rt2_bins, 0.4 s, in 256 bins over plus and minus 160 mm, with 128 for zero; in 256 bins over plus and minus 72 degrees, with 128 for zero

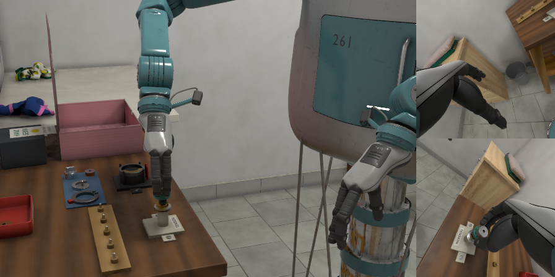R 411 -228 893, -1 -1 -100, 64 77 -1, 32, tips 15 23 124, 24 70 125, 7 70 125. L 280 119 899, 0 0 -100, -100 0 0, 96, tips 15 12 123, 21 -106 124, 4 -106 125. Camera 952 517 1306, -62 -71 -33, -75 66 0

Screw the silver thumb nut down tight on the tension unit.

0 129 127 128 128 127 172 170 128 128 128 128 128 128 128 128 128 128 128 128 128 128 128 0 128 128 128 128 128 128 128 128 128
